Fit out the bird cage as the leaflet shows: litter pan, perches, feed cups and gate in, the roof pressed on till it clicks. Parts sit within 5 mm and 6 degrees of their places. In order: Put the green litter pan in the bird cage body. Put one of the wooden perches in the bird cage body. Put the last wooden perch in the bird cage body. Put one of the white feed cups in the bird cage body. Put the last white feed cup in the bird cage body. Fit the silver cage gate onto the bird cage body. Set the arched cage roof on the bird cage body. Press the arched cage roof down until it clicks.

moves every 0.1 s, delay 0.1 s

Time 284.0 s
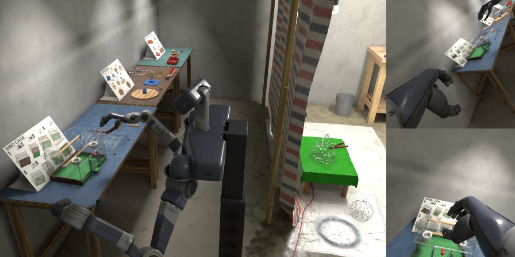C527 R375715671429565473430438535034t515522625i521571625m504571625r487572622l472574609e485754666 L375729508473591533558542430057t514489624i524417625m507418625r490459566l479461560e460742464

B510454511
B511449512
B512444514
R501500501 B513440515
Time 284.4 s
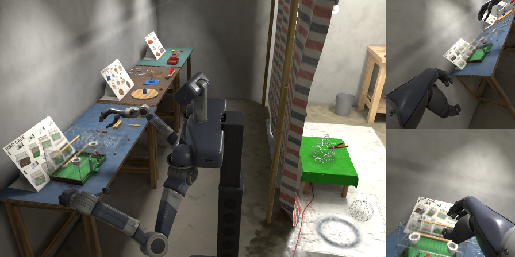C527 R371715688430565471429438533034t515522625i521571625m504571625r487572622l472574609e480754685 L376729525472591532560542432057t514489624i524417625m507418625r490459566l479461560e462742483

B514437515
B514434516
B514432516
B515432516
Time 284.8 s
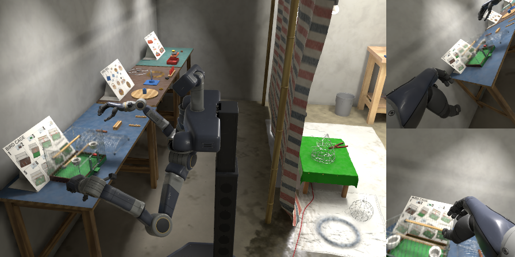C527 R363715710432565467427438529034t515522625i521571625m504571625r487572622l472574609e472754712 L376729547471591530563542435057t514489624i524417625m507418625r490459566l479461560e464742509

B515432517
B515432517
B514432516
B514434515
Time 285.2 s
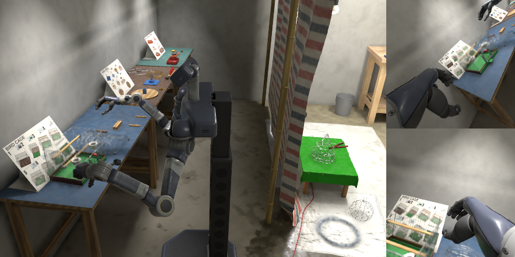C527 R353715733433565464426438525034t515522625i521571625m504571625r487572622l472574609e463754741 L374729571469591529567542439057t514489624i524417625m507418625r490459566l479461560e465742537

B514438515
B513442515
B512445514
B510450512
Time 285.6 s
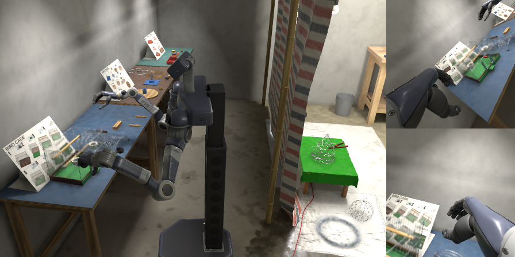C527 R344715754435565460424438522034t515522625i521571625m504571625r487572622l472574609e452754767 L372728593468591527569542442057t514489624i524417625m507418625r490459566l479461560e464742563

B509455510
B508461509
B507467508
B506474507
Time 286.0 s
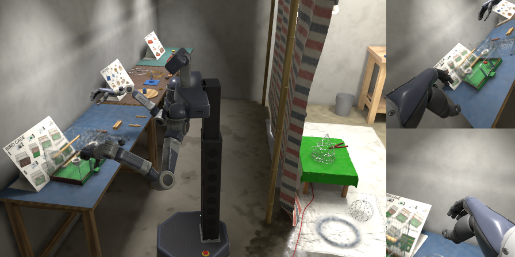C527 R337715768437565458424438520034t515522625i521571625m504571625r487572622l472574609e444754785 L370728608467591526571542444057t514489624i524417625m507418625r490459566l479461560e463742583

B504481505
B502488503
hold
hold
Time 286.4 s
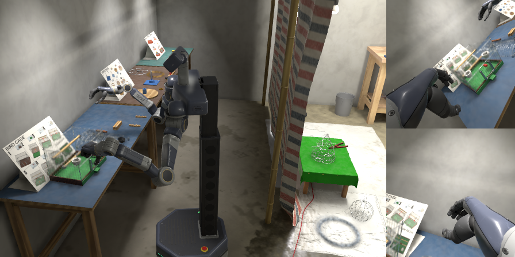C527 R334715773437565458424438519034t515522625i521571625m504571625r487572622l472574609e440754793 L369728614467591526572542445057t514489624i524417625m507418625r490459566l479461560e462742591

hold
hold
hold
hold
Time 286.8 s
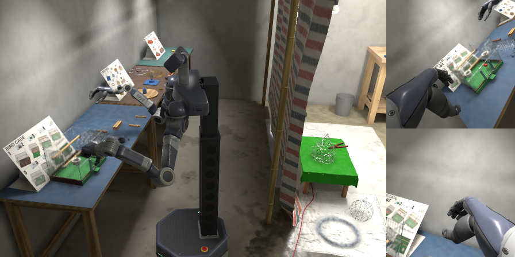C527 R334715772437565458424438519034t515522625i521571625m504571625r487572622l472574609e440754793 L370729613467591526572542445057t514489624i524417625m507418625r490459566l479461560e462742591

hold
hold
hold
R502503499502497500500
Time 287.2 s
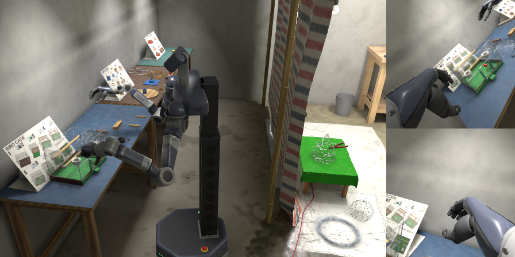C527 R334715772437565458424438519034t515522625i521571625m504571625r487572622l472574609e440754793 L370729613467591526572542445057t514489624i524417625m507418625r490459566l479461560e462742591

R502508499504493500500
R503512498505489500500
R504515497507486500500
R504517496508485501500
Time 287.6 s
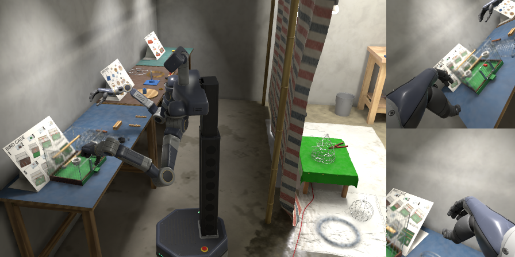C527 R335720771444569454422438501034t515522625i521571625m504571625r487572622l472574609e442753795 L370729613467591526572542445057t514489624i524417625m507418625r490459566l479461560e462742591

R504517496508484501500
R504518496508484500500
R505518496509484500500
R505518495509483500500
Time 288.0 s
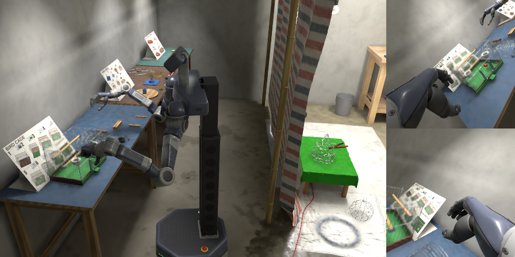C527 R337727769454574451425438478034t515522625i521571625m504571625r487572622l472574609e441752796 L370729613467591526572542445057t514489624i524417625m507418625r490459566l479461560e462742591

R504518495509483500500
R504518495508484500500
R504518495508484500500
R504518495509484500500
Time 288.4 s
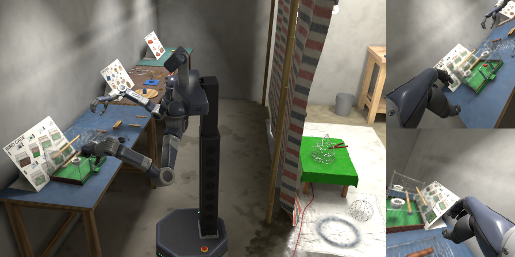C527 R339736767466580451434442452034t515522625i521571625m504571625r487572622l472574609e438749798 L370729613467591526572542445057t514489624i524417625m507418625r490459566l479461560e462742591

R504518495509484500500
R504518495509484500500e488487505
R505518494509484500500e488487504
R505517495508484500500e486487501
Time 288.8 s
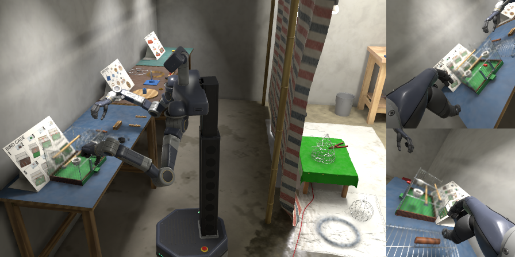C527 R340745765478587455449451430034t515522625i521571625m504571625r487572622l472574609e433744800 L370729613467591526572542445057t514489624i524417625m507418625r490459566l479461560e462742591

R504517495508484500500
R504516495508486500500
R504513495506488501500
R503508497504492501500
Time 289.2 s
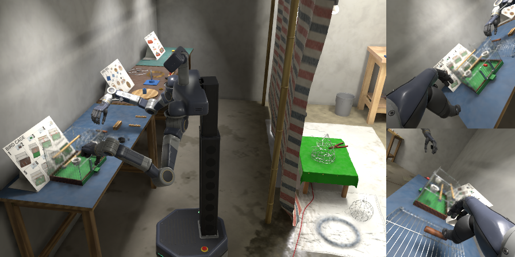C527 R342752763487591462467459415034t515522625i521571625m504571625r487572622l472574609e427739799 L370729613467591526572542445057t514489624i524417625m507418625r490459566l479461560e462742591

R502504499503496500500
R501502500
R501501500500499500500
hold
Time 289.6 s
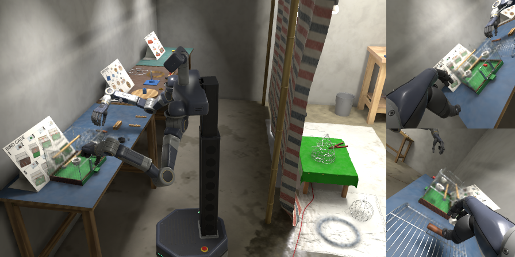C527 R343755762489593464472462412034t515522625i521571625m504571625r487572622l472574609e425738799 L370729613467591526572542445057t514489624i524417625m507418625r490459566l479461560e462742591

hold
R500507500501500500500
R499514501
R500518501
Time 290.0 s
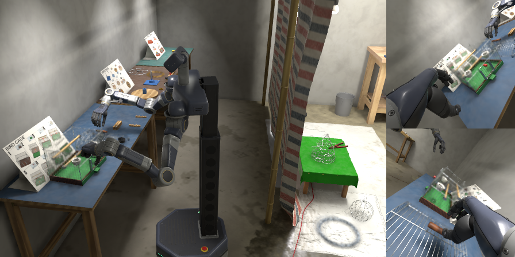C527 R342757762489593465473463411034t515522625i521571625m504571625r487572622l472574609e425738799 L370729613467591526572542445057t514489624i524417625m507418625r490459566l479461560e462742591

R500517501
R501515500
R501512500500500500500
R501510500
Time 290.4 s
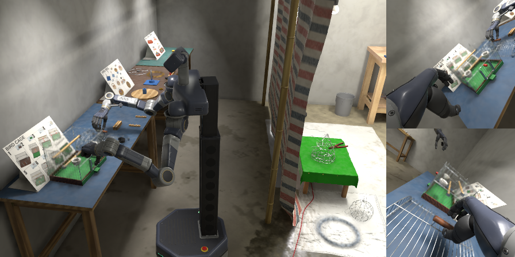C527 R342764762489593464473463411034t515522625i521571625m504571625r487572622l472574609e425740797 L370729613467591526572542445057t514489624i524417625m507418625r490459566l479461560e462742591

R501508500
R501504500
hold
hold
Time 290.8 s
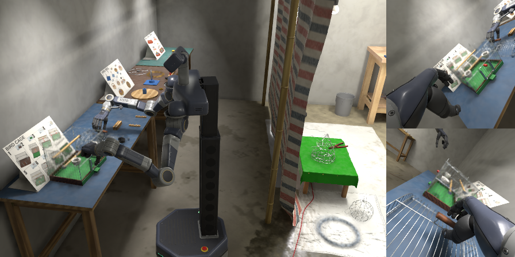C527 R342767763489593464473463411034t515522625i521571625m504571625r487572622l472574609e426741796 L370729613467591526572542445057t514489624i524417625m507418625r490459566l479461560e462742591

Rt500506500i500495500m500495500r500494500l500495500
hold
Rt500506500i500495500m499495500r500494500l500495500
Rt500505500i500495500m499495500r500494500l500495500
Rt500505500i500495500m500495500r500494500l500494500
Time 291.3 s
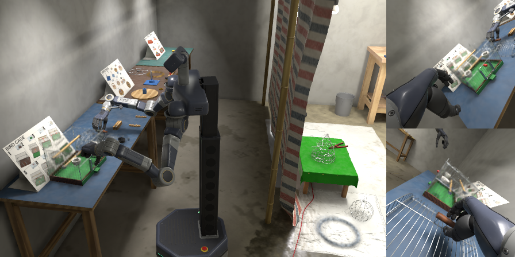C527 R342767763489593464473463411022t515528625i521566625m504566625r487566622l472568609e426741796 L370729613467591526572542445057t514489624i524417625m507418625r490459566l479461560e462742591

Rt500505500i500495500m500494500r500494500l500494500
Rt500505500i500494500m500494500r500494500l501494500
Rt500501500i500495500m500494500r500494500l501494500
Rt500503499i500499499m500499499r500498499l500494500
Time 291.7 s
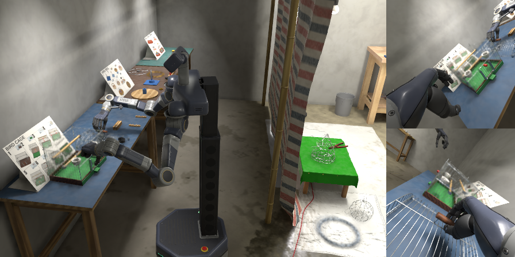C527 R342767762489593464473463411013t515532625i521560626m504560626r487560623l472561610e426741796 L370729613467591526572542445057t514489624i524417625m507418625r490459566l479461560e462742591

Rt500510497i500497498m500498498r500497499
Rt501517495i500494498m500497498r501497499
Rt502520493i500492497m501495498r501497499
R501497500r501495498
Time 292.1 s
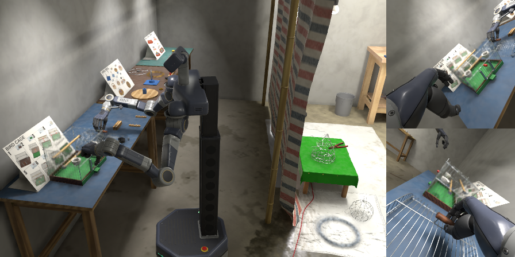C527 R342767763489593464473463411011t515533625i521559625m504559625r487559623l472556610e426741796 L370729613467591526572542445057t514489624i524417625m507418625r490459566l479461560e462742591

R501492500i499491497
R501486500t501518494r500496498
R501481500m500495498e497491506
R502480501i500489496r500499500
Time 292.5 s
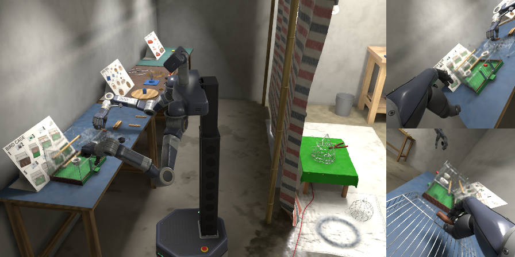C527 R342764762489593464473463411010t517534624i520560626m505558625r488557621l472556610e425740796 L370729613467591526572542445057t514489624i524417625m507418625r490459566l479461560e462742591

R502482501
R501488500
R501493500
hold
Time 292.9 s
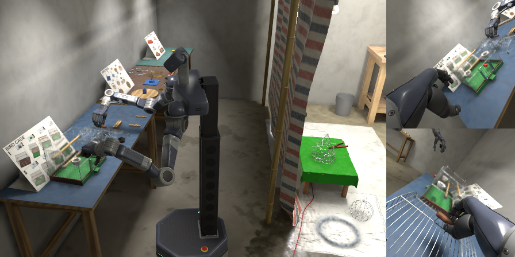C527 R342758763489593465473463411010t517534625i521559625m504558625r487557622l472556610e425738799 L370729613467591526572542445057t514489624i524417625m507418625r490459566l479461560e462742591

R501498500t498518494r500498499
hold
hold
R506488500500503500500
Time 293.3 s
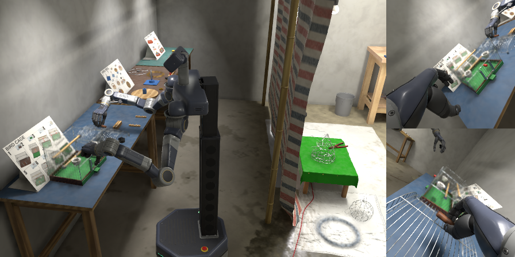C527 R342757763489593464473463411010t516534625i521559625m504558625r487557622l472556610e425738799 L370729613467591526572542445057t514489624i524417625m507418625r490459566l479461560e462742591

R512476501500506500500
R518464501500510500500
R522456501500513500500
R523452501500514500500e516500513
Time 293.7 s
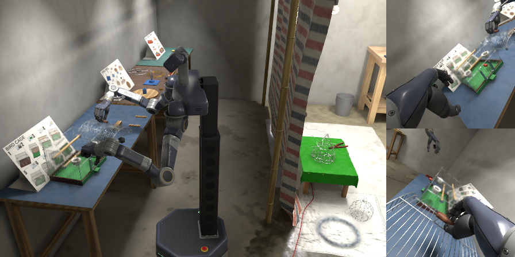C527 R347746763485593466463463415010t516533625i521559625m504558625r487558622l472556610e429740801 L370729613467591526572542445057t514489624i524417625m507418625r490459566l479461560e462742591

R523452501500514500500e513495514
R523452501500514500500e510492513
R523452501500514500500e507488513
R523452500500514500500e504484514
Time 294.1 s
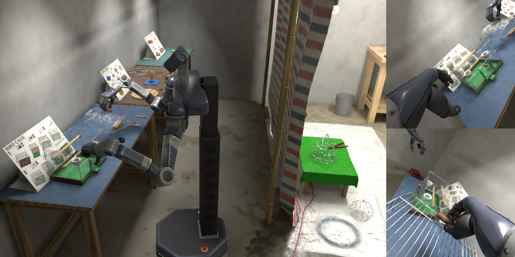C527 R357725764478593471445463425010t516534625i521559625m504558625r487558622l472556610e436738807 L370728613467591526572542445057t514489624i524417625m507418625r490459566l479461560e462742591

R521453497500514500500e500480514
R513458488500516500500e493478510
R503467477500517500500e487476506
R491481464500516500500e479478499
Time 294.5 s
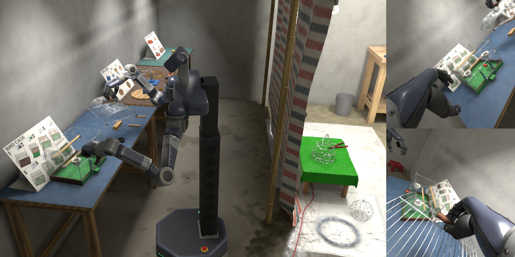C527 R363706761471593477429464440010t516534625i521559625m504558625r487558622l472556610e436730812 L370728613467591526572542445057t514489624i524417625m507418625r490459566l479461560e462742591

R482494456500516500500e472482491
R477500454500515500500e468483485
R476501454500514501500e466482480
R477501454500514501500e463480473
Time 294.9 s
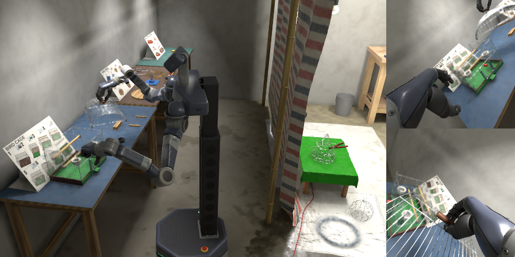C527 R355703742467593485417464458010t516533625i521559625m504558625r487558622l472556610e425721809 L369729613467591526572542445057t514489624i524417625m507418625r490459566l479461560e462742591

R477501454500515501500e463479469
R476501454500515500500e463478462
R476501454500514500500e466479458
R476502454500514501500
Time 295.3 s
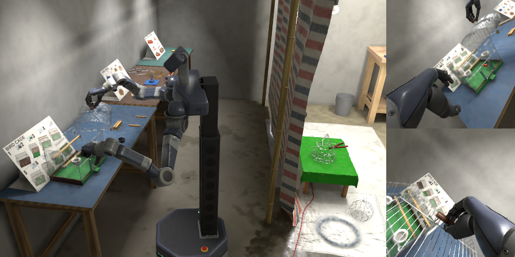C527 R344704722465593493410464477010t516534625i521559625m504558625r487558622l472556610e409712796 L370729613467591526572542445057t514489624i524417625m507418625r490459566l479461560e462742591

R476502454500515501500
R476501454500515500500
R476501455501515500500
R477502458501514501500e489481441
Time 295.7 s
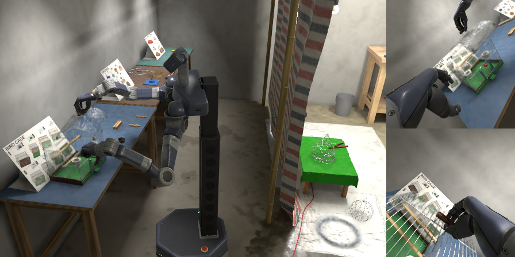C527 R333705701464593501407464497010t516533625i521559625m504558625r487558622l472556610e397703773 L370729613467591526572542445057t514489624i524417625m507418625r490459566l479461560e462742591

R480502463500512501500
R486501474500509500500
R492501485500506500500
R496500494
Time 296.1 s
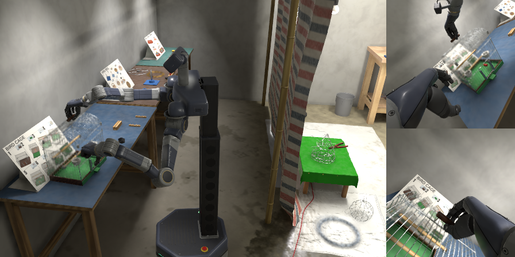C527 R325706686464593507408464512010t516534625i521559625m504558625r487558622l472556610e394697750 L370729613467591526572542445057t514489624i524417625m507418625r490459566l479461560e462742591

R499499499
hold
hold
hold
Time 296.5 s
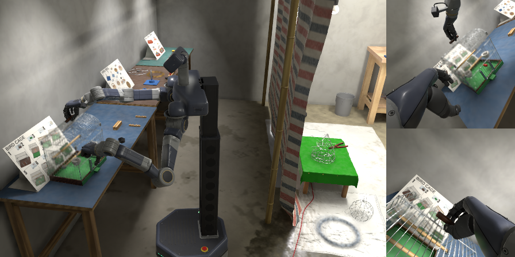C527 R324706685464593508408463513010t516533625i521559625m504558625r487557622l472556610e395696746 L370729613467591526572542445057t514489624i524417625m507418625r490459566l479461560e462742591

R501499501
R501500501500501500500
R502503502500502500500
R502505503499502499500
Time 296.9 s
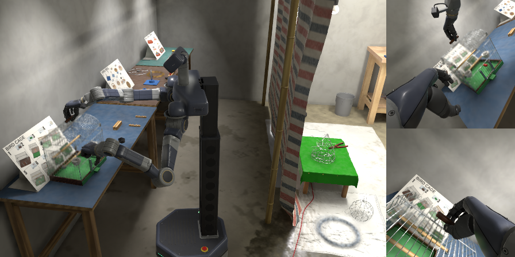C527 R323707685464593508408463514010t516533625i521559625m504558625r487557622l472556610e395696746 L370729613467591526572542445057t514489624i524417625m507418625r490459566l479461560e462742591

R502506502
R502507502500501499500t498518493i499491497m500496498
R502507502
R502506501
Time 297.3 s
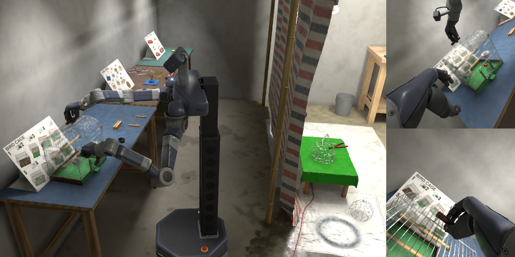C527 R324711685466594508408465516010t516534624i520559625m504559625r487558622l472556610e395699746 L370729613467591526572542445057t514489624i524417625m507418625r490459566l479461560e462742591

R502505501
R501504502
R501503502
hold
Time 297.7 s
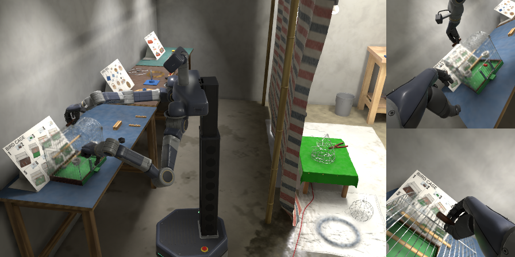C527 R324713685466594509408465516010t516534624i520559625m504559625r487558622l472556610e395700746 L370729613467591526572542445057t514489624i524417625m507418625r490459566l479461560e462742591

R502499501
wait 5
R502498502
hold
hold
R501499502
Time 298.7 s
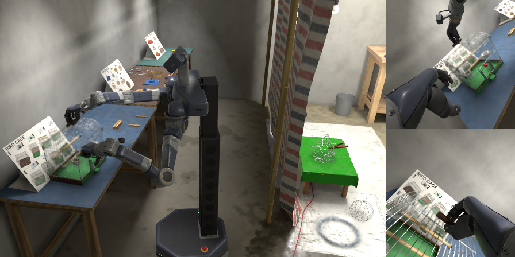C527 R324713685466594508408465516010t516534624i520559625m504559625r487558622l472556610e395700747 L370729613467591526572542445057t514489624i524417625m507418625r490459566l479461560e462742591

hold
Rt499509497i500495498m500498499r501499500
Rt500499500i500499500m500499500r500499500
Rt500499500i500502500m500502500r500502500l500502500
Rt500498500i500503500m500503500r500503500l500503500
Rt499498500i500504500m500505500r500505500l500505500
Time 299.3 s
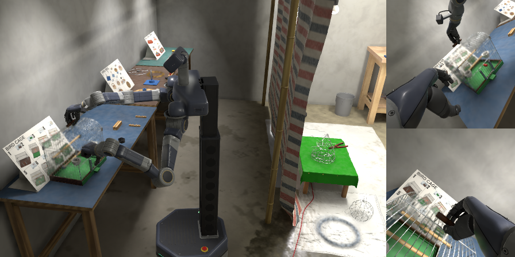C527 R324713685466594508408465516014t516531625i520561625m504560625r487558622l472557609e395700747 L370729613467591526572542445057t514489624i524417625m507418625r490459566l479461560e462742591

Rt499495500i500506500m500507500r500509500l500507500
Rl500511500
Rl500508500
Ri501501500l500506500
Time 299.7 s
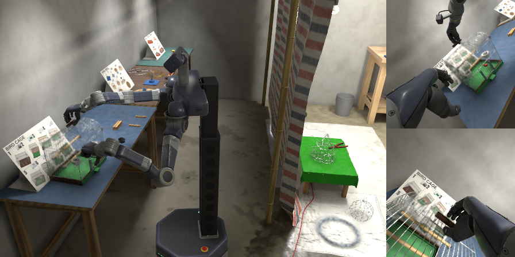C527 R324713685466594509408465516025t515526625i520567625m504567625r487567622l472567610e395700747 L370729613467591526572542445057t514489624i524417625m507418625r490459566l479461560e462742591

hold
R502497501
R501491501499501499500
R501489502498501497500
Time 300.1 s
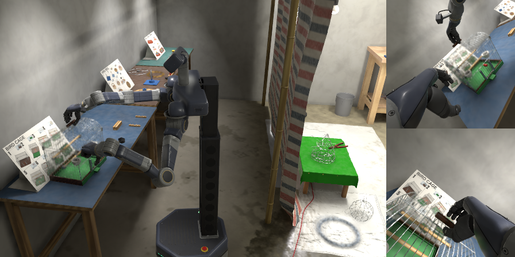C527 R324712685466594508408465516026t515526625i521567625m504567625r487568622l472570610e395700747 L370729613467591526572542445057t514489624i524417625m507418625r490459566l479461560e462742591

R500492502498502492500
R499494502497503489500
R499494501496504487500
R500495501496504487500
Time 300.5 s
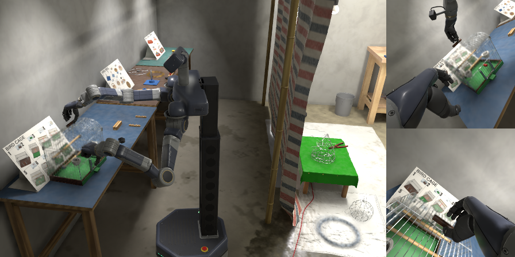C527 R324709685479598506405478521026t515526625i521567625m504567625r487568622l472570610e395696743 L370729613467591526572542445057t514489624i524417625m507418625r490459566l479461560e462742591

R501496501497503490500
R501497502498502493500
R500498502498501495500
hold
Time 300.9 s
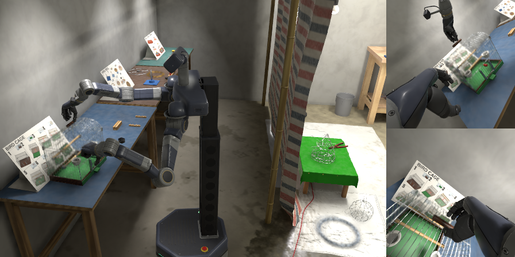C527 R324708685494600502403494525026t515526625i521567625m504567625r487568622l472570610e397691736 L370729613467591526572542445057t514489624i524417625m507418625r490459566l479461560e462742591

hold
hold
Rt500507500i500496500m500495500r500494500l501494500
hold
Rt500506500i500495500m500495500r500494500l500494500
